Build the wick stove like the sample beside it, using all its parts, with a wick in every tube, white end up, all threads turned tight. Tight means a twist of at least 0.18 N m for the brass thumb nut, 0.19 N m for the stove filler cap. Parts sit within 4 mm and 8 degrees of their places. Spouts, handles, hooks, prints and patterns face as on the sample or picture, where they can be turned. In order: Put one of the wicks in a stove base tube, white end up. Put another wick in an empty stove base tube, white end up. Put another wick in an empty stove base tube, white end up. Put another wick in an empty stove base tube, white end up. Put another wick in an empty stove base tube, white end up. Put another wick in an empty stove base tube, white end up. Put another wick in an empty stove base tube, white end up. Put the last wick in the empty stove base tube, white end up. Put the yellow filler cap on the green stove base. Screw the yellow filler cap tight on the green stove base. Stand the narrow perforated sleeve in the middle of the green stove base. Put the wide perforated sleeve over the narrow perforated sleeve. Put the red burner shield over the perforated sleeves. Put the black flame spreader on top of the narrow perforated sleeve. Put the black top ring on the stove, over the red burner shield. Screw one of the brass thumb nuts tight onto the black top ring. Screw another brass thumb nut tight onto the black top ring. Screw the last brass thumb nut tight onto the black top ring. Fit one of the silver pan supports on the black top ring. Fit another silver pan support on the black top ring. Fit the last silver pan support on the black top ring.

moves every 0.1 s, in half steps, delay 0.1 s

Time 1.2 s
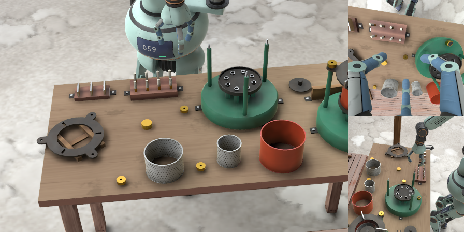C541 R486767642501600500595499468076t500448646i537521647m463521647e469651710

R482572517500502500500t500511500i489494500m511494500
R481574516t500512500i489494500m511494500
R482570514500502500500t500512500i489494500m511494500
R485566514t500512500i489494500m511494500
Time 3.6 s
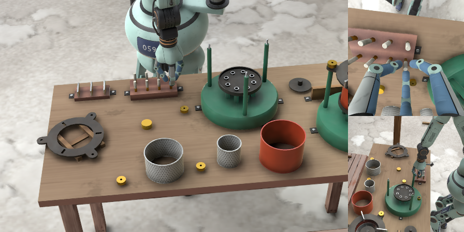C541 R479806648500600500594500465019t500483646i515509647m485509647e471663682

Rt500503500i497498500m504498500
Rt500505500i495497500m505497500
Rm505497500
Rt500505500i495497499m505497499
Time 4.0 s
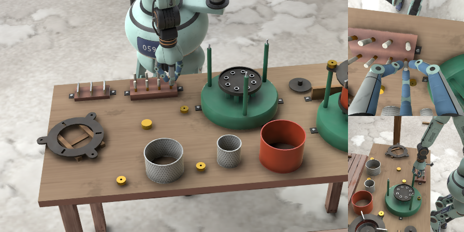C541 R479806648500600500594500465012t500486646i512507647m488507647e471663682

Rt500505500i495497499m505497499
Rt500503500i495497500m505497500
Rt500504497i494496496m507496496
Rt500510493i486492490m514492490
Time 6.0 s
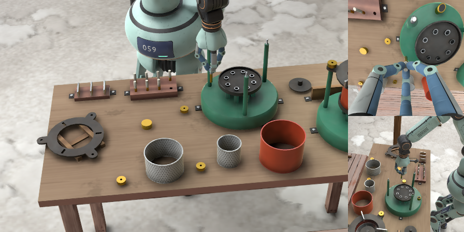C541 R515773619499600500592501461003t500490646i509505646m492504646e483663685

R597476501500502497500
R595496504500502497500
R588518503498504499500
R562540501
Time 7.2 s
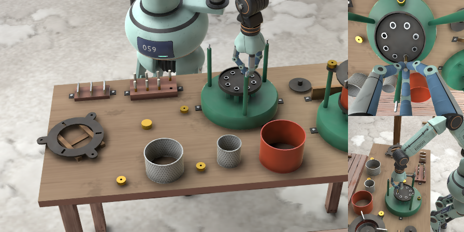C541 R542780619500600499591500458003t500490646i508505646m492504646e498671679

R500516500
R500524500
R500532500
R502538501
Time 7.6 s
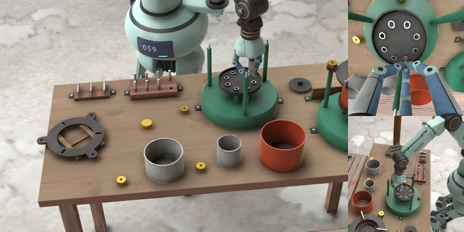C541 R542784619500600499591500458003t500490645i508505646m492504646e499672677

R502538501
R500532500
R499522502
R500512500
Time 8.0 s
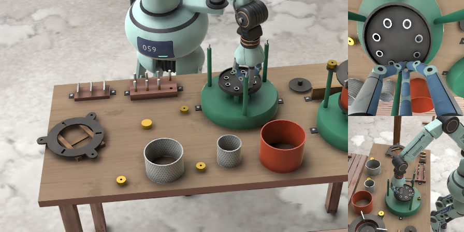C541 R542791619500600499591500458003t500490645i508505646m492504646e500675675

hold
hold
R502504501t500511494i486492491m514491491
R502502501t500501500i499500500m501500500
Rt500498500i502501500m498501500
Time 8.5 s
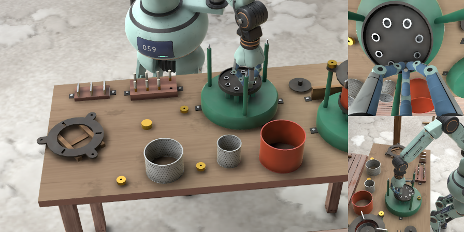C541 R543791619500600499591500458003t500490645i508505645m492504646e501676675

R500498500t500497500i503502500m497502500
R499480502
R499456502
R496430505500504500500i502501500m497501500
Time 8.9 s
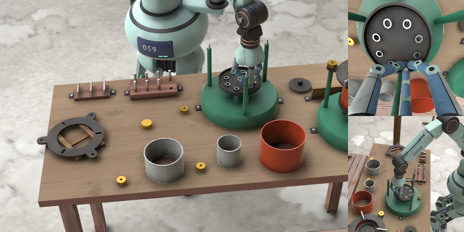C541 R543790619500600499591500458010t500487646i511506646m489506646e500675675

R492414514500506500500t500498500m497501500
R481410528500506500500t500498501i502501501
R469416544502506501500t500498501m499501501
R459438561502506501500
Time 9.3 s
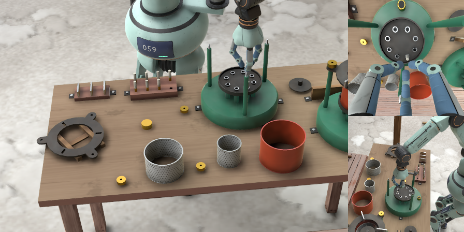C541 R540772622500600499589499455014t500485646i513507646m487507646e494666683

R449460577502508501500m499501500
R442480584502508501500
R439494581502506501500
R431500575500506500500
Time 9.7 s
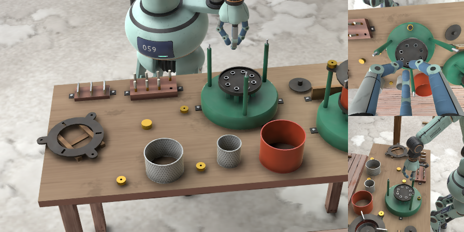C541 R530762638500600499587500450016t500484646i514508647m486508646e484656698

R421500568501506498500
R411500555503506500500
R405502543502506501500
R403504529502508501500
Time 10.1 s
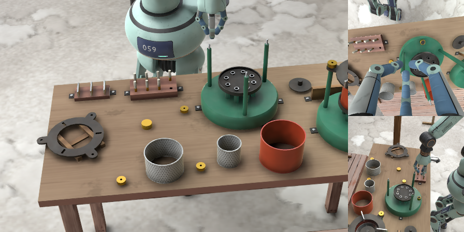C541 R513762653501600499584499446016t500484646i514508647m485508646e472650713

R402508521502508501500
R406528515500506503500
R414552511500506503500
R432574507502506501500
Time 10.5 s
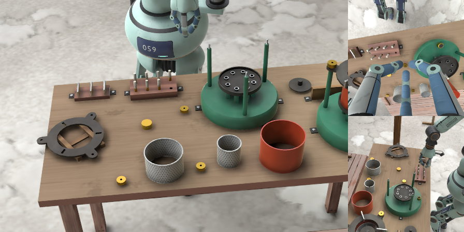C541 R492765658501600499581499442016t500484646i514508647m485508646e466648722

R450590503502506501500
R467598500500506503500
R479600502499506502500
R487598500499506502500
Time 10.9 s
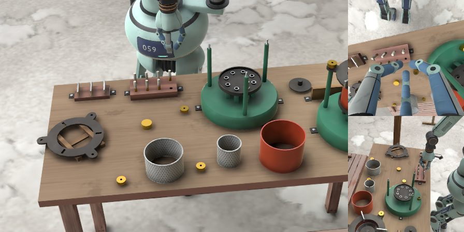C541 R480783660500600500578500438016t500484646i514508647m485508646e468651710

R493590500499506502500
R497572500500504500500
R500550500
R500526500
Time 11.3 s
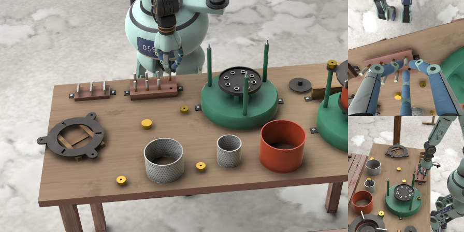C541 R478803660500600500576500435016t500484646i514508647m485508646e470658690

hold
hold
hold
Rt500505500i495498500m504498500
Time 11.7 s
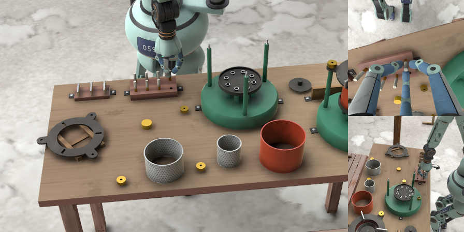C541 R478806660500600500576500435016t500484646i514508647m485508646e471661686

hold
Rt500505500i495497500m504498500
Rt500505500i495497500m504498500
Rt500503500i497498500m504498500
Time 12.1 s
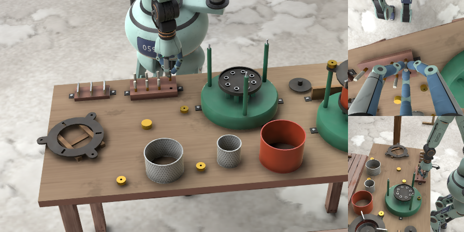C541 R478806660500600500576500435008t500489647i510506647m489507647e471660686

Rt500503498i495497496m505497497
Rt500509494i487492491m512493492
Rt500515491i481488486m519489487
R500496500t500515491i481489486m519489487
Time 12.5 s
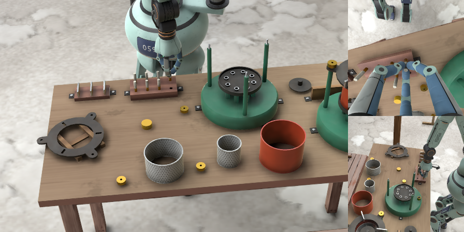C541 R478806660500600500576500435005t500490646i508505646m490505646e471660686

R500478500
R500456500
R502436501
R504422501m519490487
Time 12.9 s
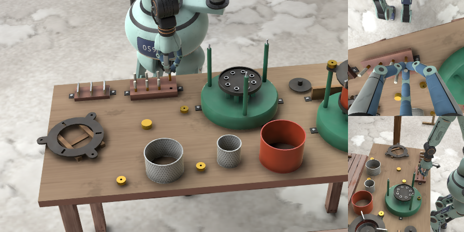C541 R478801660500600500576500435003t500491646i508505646m490505646e470657692

R513408500
R523400500
R540404500
R561418499
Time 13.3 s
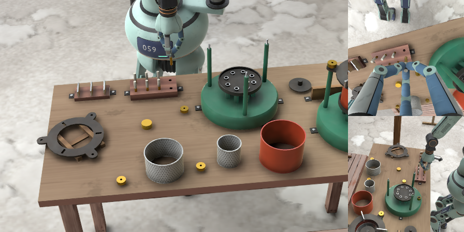C541 R481781660500600500576500435003t500491646i508505646m490505646e468650712

R581442496
R596466495500502500500
R606488490
R609500485
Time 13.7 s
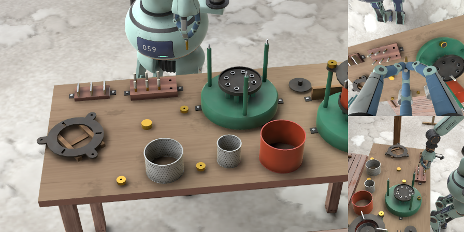C541 R497768659499600500576500434003t500491646i508505646m490505646e467649719

R608506474
R600506460
R572506464
R530504483
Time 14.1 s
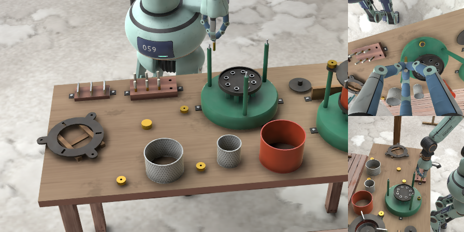C541 R520768654499600500575501434003t500491646i508505646m490505646e477652707

hold
hold
hold
R501502498
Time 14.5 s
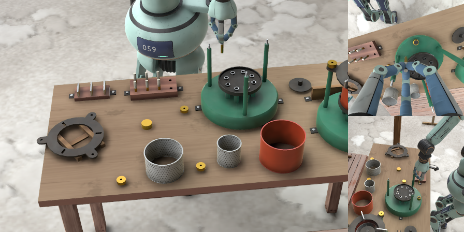C541 R524768651500600500575500434003t500491646i508505646m490505646e479653705

hold
hold
R504478488
R510460473
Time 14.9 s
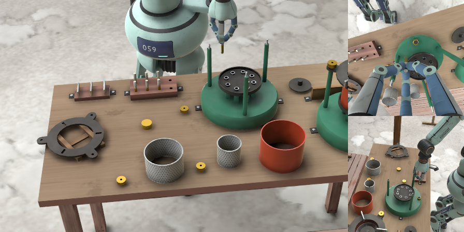C541 R524768651500600500575500434003t500491646i508505646m490505646e479653704

R521474443
R535500417i482490488m519489487
R555520414
R571528426500498500500
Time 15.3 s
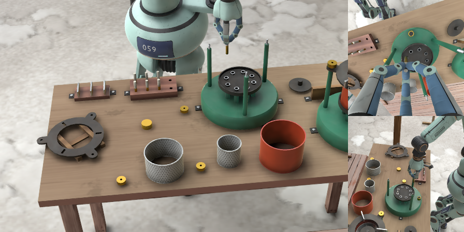C541 R529763640500600500575500434003t500491646i508505646m490505646e483656698

R580536447
R582546464
R558554479
R527554490
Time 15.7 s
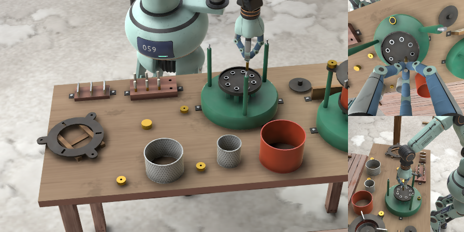C541 R545771627499600501576501435003t500491646i508505646m490505646e496666685

R507536498
hold
hold
hold
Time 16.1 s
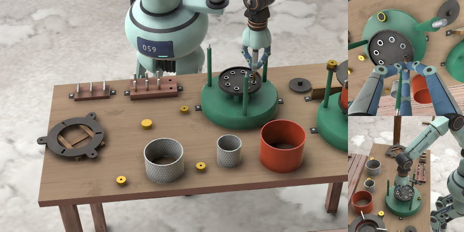C541 R548779626500600500576500435003t500491646i508505646m490505646e500670681

R500504500t500519488i476486482m525486481
R501506498t500521487i474486480m526485479
R498510499
R500514500m527485478
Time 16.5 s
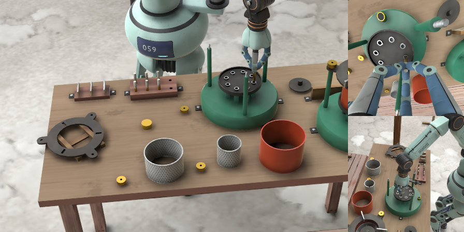C541 R549780625500600500576500435003t500491646i507505646m491505646e500670681

R500524500
R502534501
R502538501
R502538501
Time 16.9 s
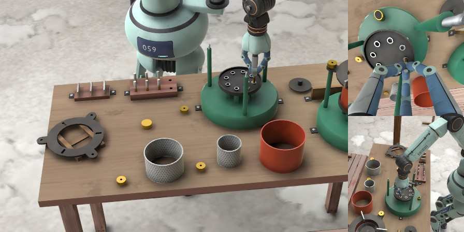C541 R549785626500600500576500435003t500491646i507505646m491505646e502672679

R500530500
R500522500
R500512500
hold
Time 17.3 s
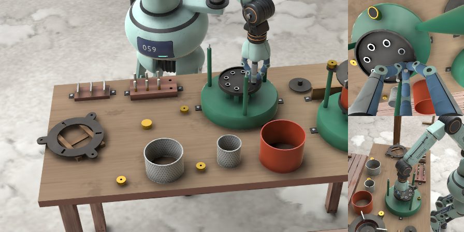C541 R549791626500600500576500435002t500491646i507505646m491505645e503675677

hold
Rt500511494i486492491m515492491
R502504501t500501500i499500500m501500500
R502502501t500498500i502501500m498501500
R500498500t500496500i503502500m497502500
R500480500t500496499i503502499
R493458500500502500500i502501500
